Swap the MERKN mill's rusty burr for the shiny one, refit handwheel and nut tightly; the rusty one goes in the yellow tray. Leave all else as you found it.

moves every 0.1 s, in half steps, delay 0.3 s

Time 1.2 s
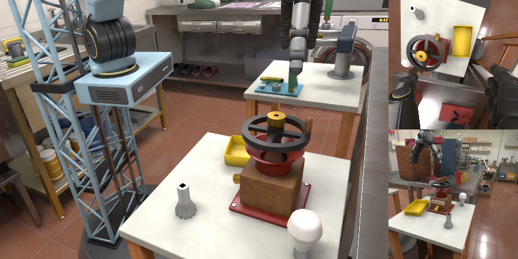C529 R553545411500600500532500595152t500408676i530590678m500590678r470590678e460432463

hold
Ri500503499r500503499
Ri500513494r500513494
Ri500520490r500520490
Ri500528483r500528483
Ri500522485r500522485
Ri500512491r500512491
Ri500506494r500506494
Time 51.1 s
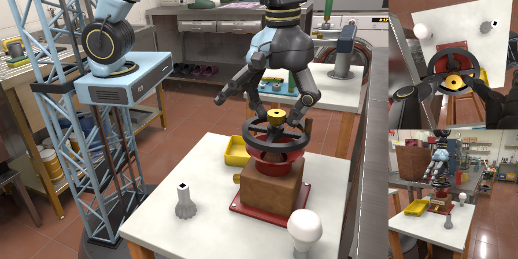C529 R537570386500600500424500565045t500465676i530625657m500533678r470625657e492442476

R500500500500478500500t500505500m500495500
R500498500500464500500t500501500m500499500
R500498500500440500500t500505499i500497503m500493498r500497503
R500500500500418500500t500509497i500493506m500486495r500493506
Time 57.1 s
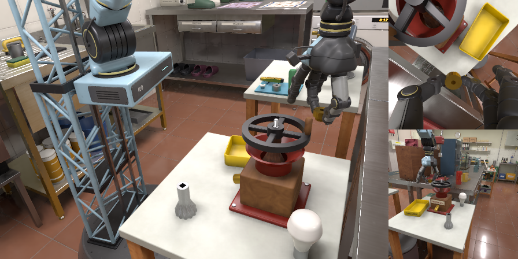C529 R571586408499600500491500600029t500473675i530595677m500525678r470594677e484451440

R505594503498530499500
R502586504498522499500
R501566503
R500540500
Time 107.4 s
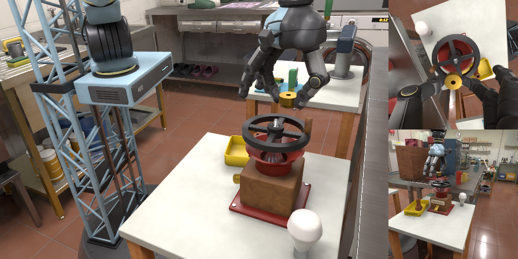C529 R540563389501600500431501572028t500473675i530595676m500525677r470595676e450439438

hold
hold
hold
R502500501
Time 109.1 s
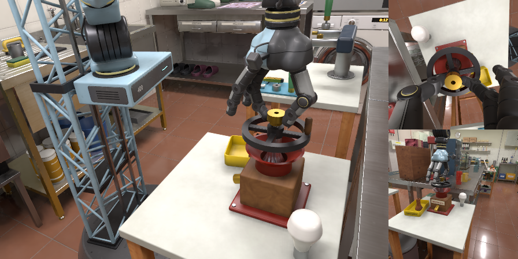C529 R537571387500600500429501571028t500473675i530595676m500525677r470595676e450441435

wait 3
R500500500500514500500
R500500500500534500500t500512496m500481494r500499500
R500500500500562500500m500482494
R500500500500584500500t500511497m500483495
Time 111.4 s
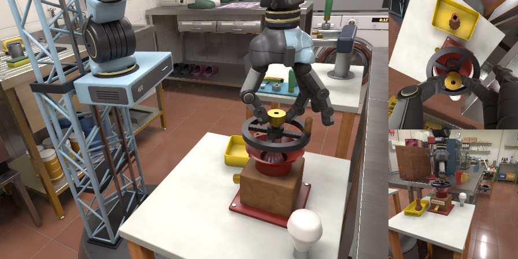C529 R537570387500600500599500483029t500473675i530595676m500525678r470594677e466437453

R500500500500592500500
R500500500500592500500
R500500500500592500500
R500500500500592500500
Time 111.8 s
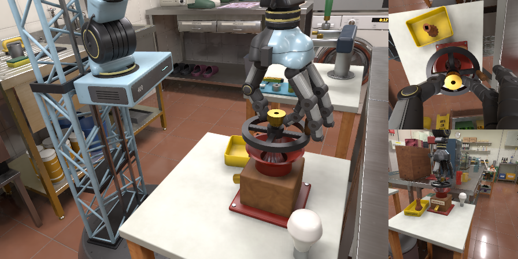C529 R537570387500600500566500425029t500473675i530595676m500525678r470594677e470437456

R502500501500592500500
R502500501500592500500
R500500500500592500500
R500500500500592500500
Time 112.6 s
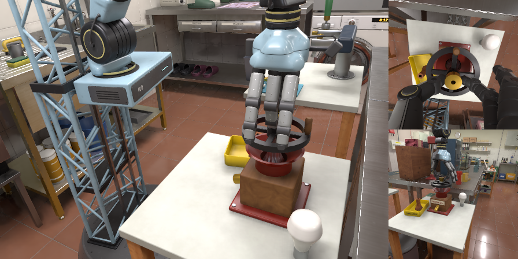C529 R537571387500600500442500419029t500473675i530595676m500525678r470594677e478438464

R500500500500594500500
R500502500500594500500
R500502500500596500500
R500502500500596500500
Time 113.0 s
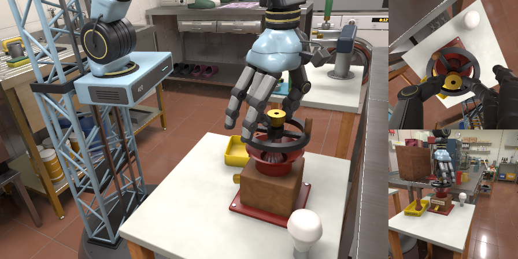C529 R537571387500600500404500473029t500473676i530595676m500525678r470594677e482439467

R500502500500596500500
R500500500500582500500
R500500500500546500500
hold
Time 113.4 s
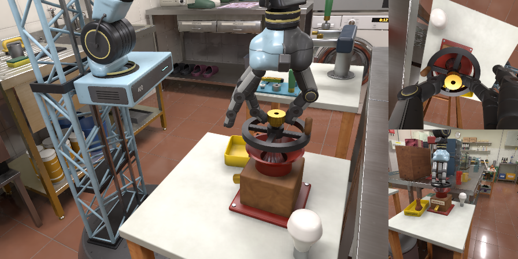C529 R537571387500600500409500541029t500473676i530595676m500525678r470594677e487441472

hold
Rt500509497m500486496
R500500500500496500500t500504499m500494499
R500498500500492500500t500499500m500500501
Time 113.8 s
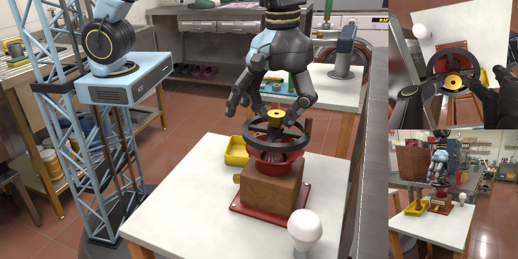C529 R537571387500600500425500566029t500473676i530595676m500525678r470594677e489441473

R500496500500488500500m500501500
R500496500498478499500t500499500
R500496500498464499500m500501499
R498498499500440500500t500498500m500501499
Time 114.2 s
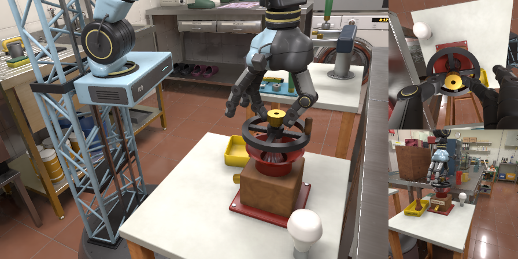C529 R537570387500600500422500563031t500472676i530595676m500526679r470594677e488441473

R500498500500418500500t500494500i500507497m500505500r500507497
R500500500500406500500t500493500i500517491m500506500r500517491
R499500502500404500500t500495500i500517490m500505500r500517491
R500500500500404500500t500498500i500515490m500502500r500516490
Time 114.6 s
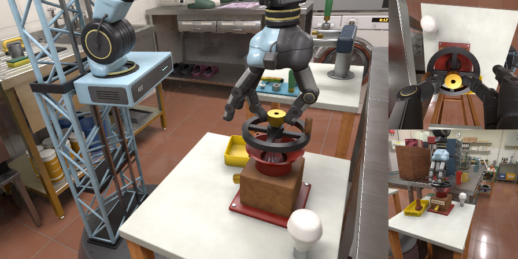C529 R537570386500600500406500534035t500470676i530595676m500528678r470594676e485440471

R500498500500404500500i500512491r500514489
R500498500500406500500t500501500i500512491m500499500r500512490
R500500500500408500500
R500500500500408500500r500505496
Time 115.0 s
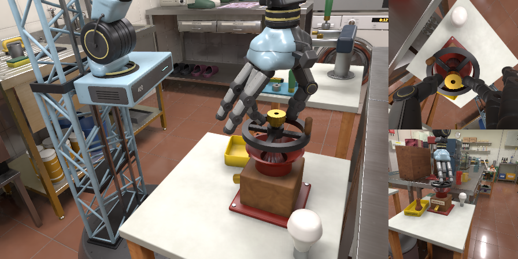C529 R537570387500600500406500465045t500465676i530614666m500533678r470614666e480438466

R499500502500408500500i500502498
R499500502500408500500
R500500500500408500500i500503497
R500500500500410500500
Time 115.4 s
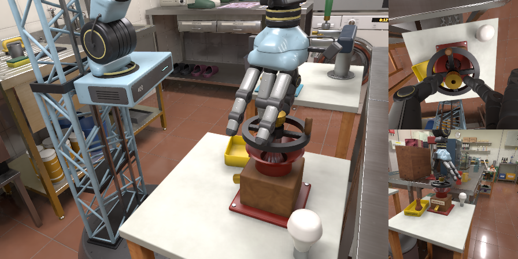C529 R537570387500600500449500414044t500465676i530622659m500533678r470624657e476437463

R500498500500410500500
R500498500500408500500e477498477
R500500500500408500500
R498500499500410500500i500504496
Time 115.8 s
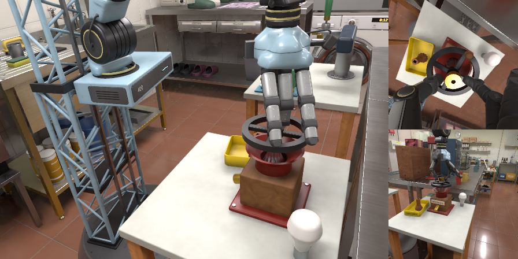C529 R537570387500600500514500401044t500465676i530622659m500533678r470625657e472437459

R500500500500410500500
R500500500500408500500
R500500500500408500500
R500500500500410500500
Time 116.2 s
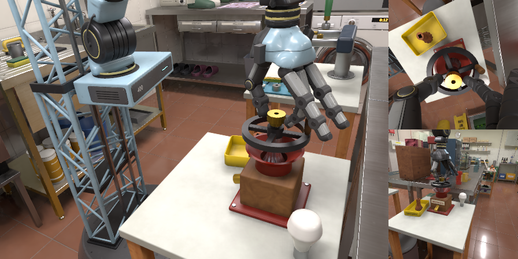C529 R537570387500600500572500431044t500465676i530622659m500533678r470625657e468437455

R500500500500410500500
R500500500500408500500
R500500500500408500500
R500500500499410502500
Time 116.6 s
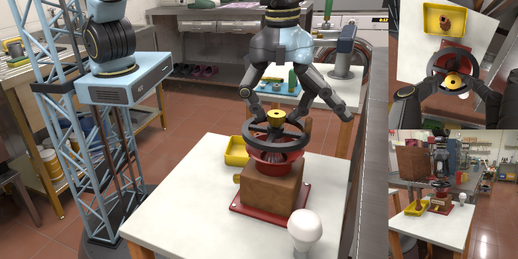C529 R537570387500600500600500491044t500465676i530622659m500533678r470625657e465437452

R498500499499410502500
R500500500500408500500
R500500500500408500500
R500500500500408500500
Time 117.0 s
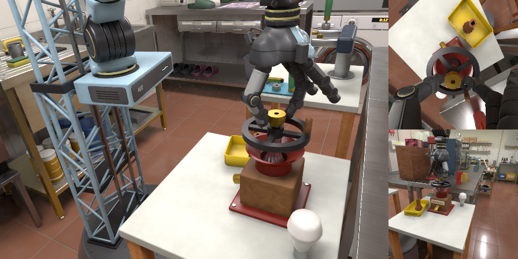C529 R537570387500600499584500554044t500465676i530622659m500533678r470625657e461437448

R500500500500408500500
R498500499500406500500
R500500500499404502500e477508470
R500500500499404502500
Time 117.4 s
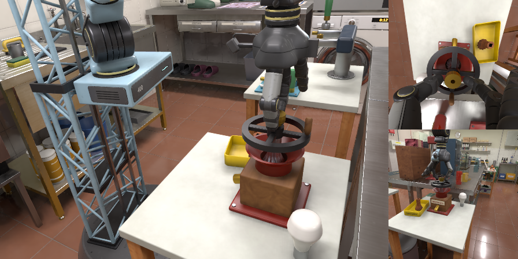C529 R537570387500600500531500595044t500465676i530622659m500533678r470625657e457438444

R500500500500406500500
R500500500502406501500
R500500500500428500500
R500500500500466500500
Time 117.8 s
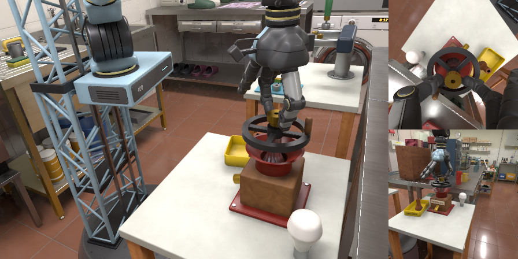C529 R537570387500600499463501593044t500465676i530622659m500533678r470625657e452440438

hold
hold
Ri500502498
R500500500500502500500t500504500m500496500
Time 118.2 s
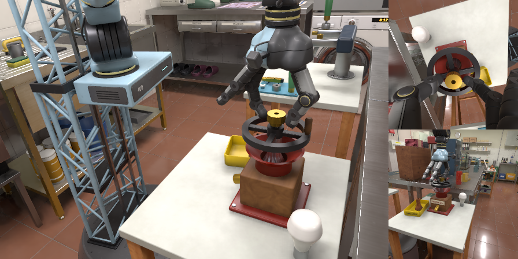C529 R537570387500600500429500570044t500465676i530622659m500533678r470625657e450441435

R500500500500504500500t500505500m500495500
R501500498500508500500t500505500i500503497
R500500500500512500500t500505500m500495500
R500500500500522500500t500505500m500495500
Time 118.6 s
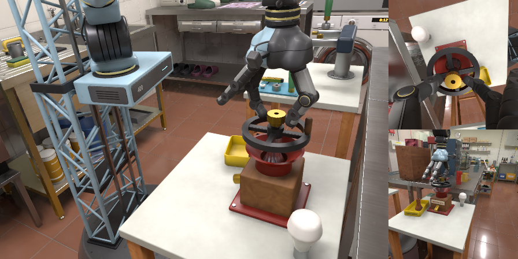C529 R537570387500600500430500571041t500467676i530621660m500531678r470625657e451441435

R500498500500534500500m500499500
R500498500500560500500t500505499i500503497m500493498r500498502
R500500500501582498500t500509497i500499500m500485495r500493506
R500500500500594500500t500513495i500495504m500479492r500493506
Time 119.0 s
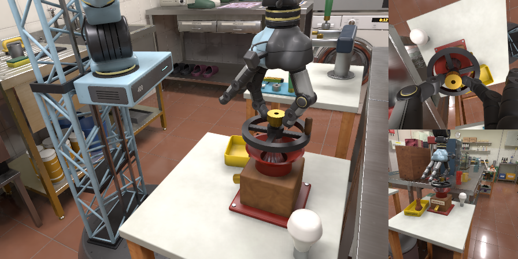C529 R537570386500600500439500579032t500471676i530621661m500527678r470625657e452440437

R500500500500596500500i500494505r500492506
R502498501500596500500t500514496i500495504m500479493r500492506
R502498501500594500500t500513496i500496503r500492506
R502498501500592500500r500492505
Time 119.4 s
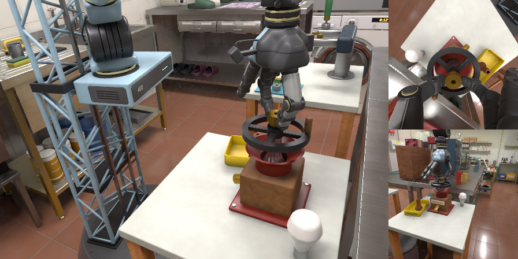C529 R537570386500600500494500600029t500473676i530614666m500526678r470619662e456439441

R502498501500590500500i500497502r500492505
R500498500500590500500r500492505
R500498500500592500500r500492505
R500498500500592500500i500499500r500492504
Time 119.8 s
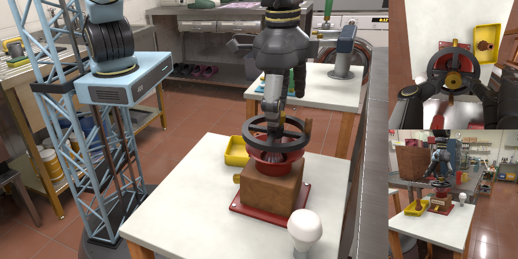C529 R537570387500600500558500581029t500473676i530610669m500525678r470609669e460438446

R502498501500592500500
R502498501500592500500i500498501
R500498500500592500500i500494503r500496502
R500498500500590500500
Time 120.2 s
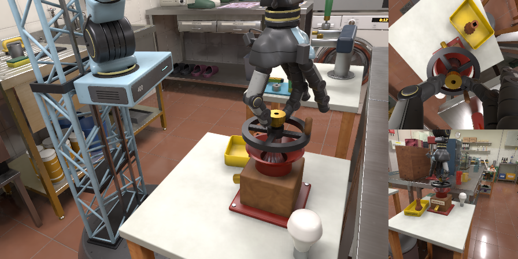C529 R537570387500600500596500528029t500473676i530607671m500525678r470599674e464437450

R500498500500590500500
R500498500500592500500t500514495i500495503r500499500
R500498500500592500500i500495502
R500498500500592500500
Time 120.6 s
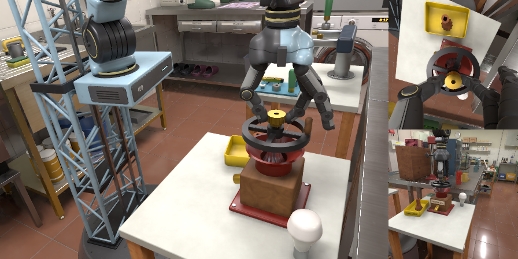C529 R537570387500600500593500463029t500473676i530602673m500525678r470595676e467437454

R500498500500592500500
R500498500500592500500i500498501
R500498500500592500500
R500498500500592500500
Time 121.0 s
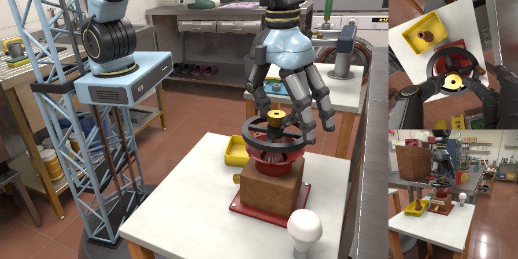C529 R537570387500600500549500413029t500473676i530597675m500525678r470594676e471437458

R500498500500590500500
R500498500500590500500
R500498500500592500500
R500498500500592500500
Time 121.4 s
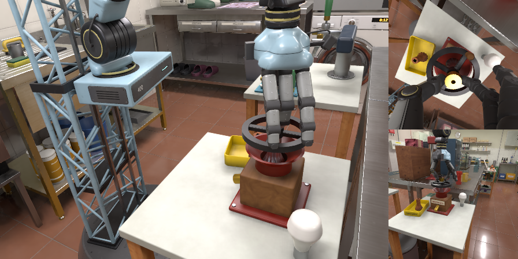C529 R537570387500600500484500401029t500473676i530595676m500525678r470595676e475437461

R500498500500592500500e516504513
R500498500500592500500
R498498499500594500500
R500498500500594500500
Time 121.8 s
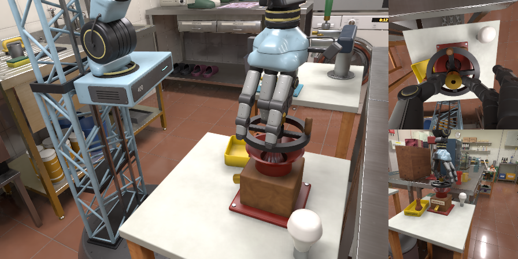C529 R537570387500600500427500432029t500473676i530595676m500525678r470595676e479438465

R500498500500596500500
R500498500501596498500
R500500500501596498500
R500500500500596500500
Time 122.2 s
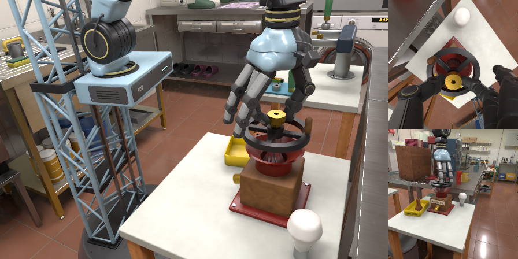C529 R537570386500600500400500494029t500473676i530595676m500525678r470595676e483439469

R500498500500574500500
R500498500500536500500
R500498500500510500500
hold
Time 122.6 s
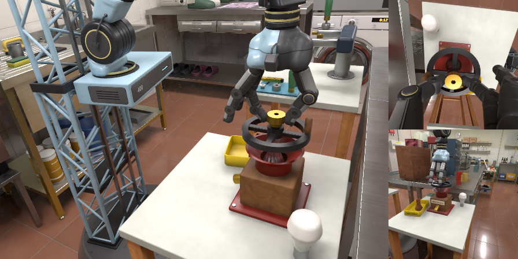C529 R537570386500600500419500559029t500473676i530595676m500526678r470595676e488441473

hold
R500498500500496500500t500507498m500489497
R500498500500494500500t500501500m500499500
R500498500500494500500t500499500m500501500
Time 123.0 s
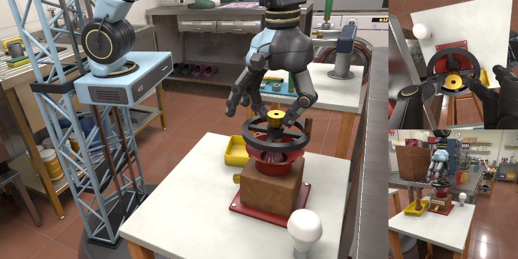C529 R537570386500600500425500566029t500473676i530595676m500525678r470595676e489441474

R500500500500490500500
R500500500500478500500t500499500m500500499
R500500500500464500500t500499500m500501500
R498500499500440500500t500495500i500502499m500504500r500502499
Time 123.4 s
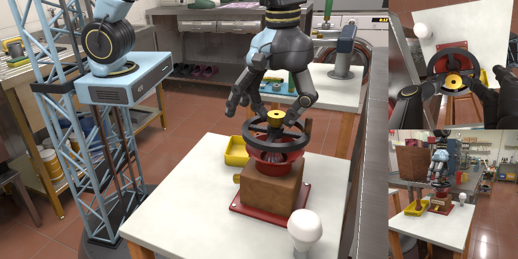C529 R537570386500600500423500563033t500472676i530595676m500527678r470595676e489441473

R498500499500418500500t500494500i500515492m500506500r500515492
R500498500498406499500i500519489m500504500r500517491
R499498502498404499500i500519488r500516490
R499500502500404500500i500516489r500515490
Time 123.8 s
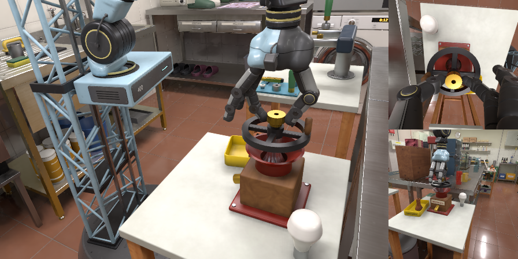C529 R537570386500600500406500534037t500469676i530596676m500530678r470596676e486440470

R500500500500404500500i500512491r500513491
R501500498500406500500r500510492
R500498500500406500500i500503497
R500500500500408500500i500501499r500503497
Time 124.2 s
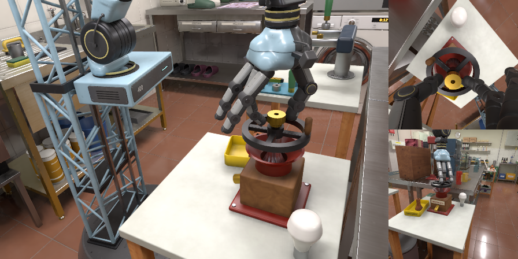C529 R537570386500600500406500465044t500465676i530619662m500533678r470617663e480438466

R499500502500408500500i500501499r500505496
R499500502500410500500i500504497
R500498500500410500500
R500498500500410500500i500502498r500501499
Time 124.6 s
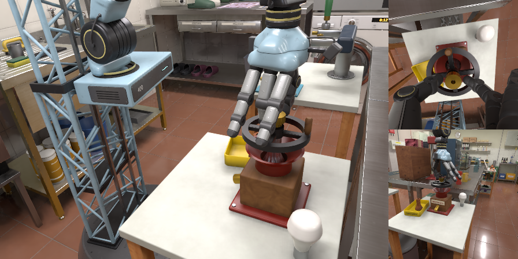C529 R537570386500600500449500414044t500465676i530622660m500533678r470621661e476437463

R500500500500408500500e477498477
R500500500500408500500
R500498500500408500500
R500498500500410500500
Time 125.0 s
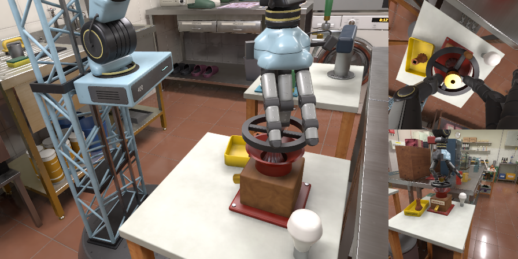C529 R537570387500600500513500401044t500465676i530625656m500533678r470625657e472437459

R500498500500410500500
R498500499500408500500
R500500500500408500500
R500500500500410500500
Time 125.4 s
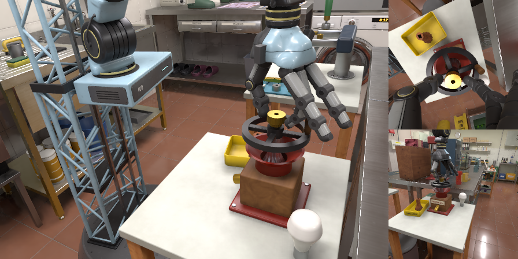C529 R537570387500600500572500431044t500465676i530625656m500533678r470625657e468437455

R500500500500410500500
R500502500500408500500
R500502500500408500500
R500500500500410500500
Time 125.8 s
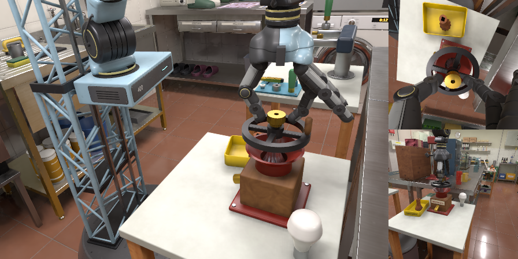C529 R537570387500600500600500490044t500465676i530625656m500533678r470625657e465437451

R500500500500410500500
R500500500500408500500
R498500499499408502500
R498500499499408502500
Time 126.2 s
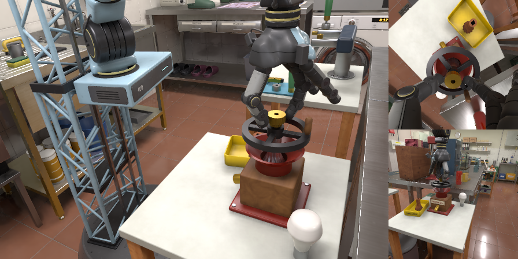C529 R537570386500600500584500554044t500465676i530625656m500533678r470625657e461437448

R500500500500408500500
R500500500500406500500e475508472
R500500500500404500500
R500500500500404500500
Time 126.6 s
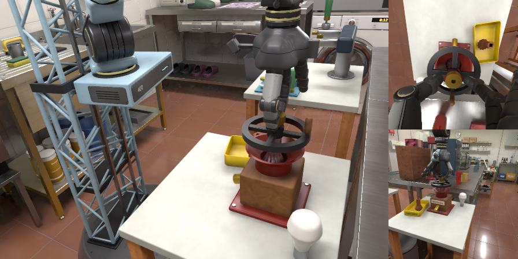C529 R537570387500600500532500595044t500465676i530625656m500533678r470625657e458438443

R502500501500406500500
R500500500500406500500
R498500499500430500500
R500500500500466500500
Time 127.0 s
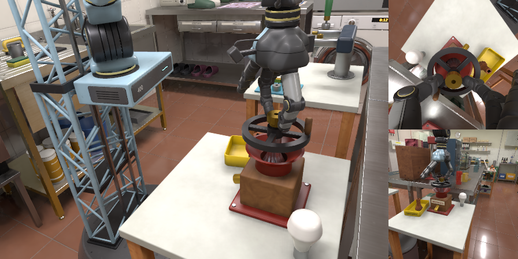C529 R537570386500600500463500593044t500465676i530625656m500533678r470625657e453440438

hold
hold
Rt500501500
R497500501500504500500t500504500m500496500
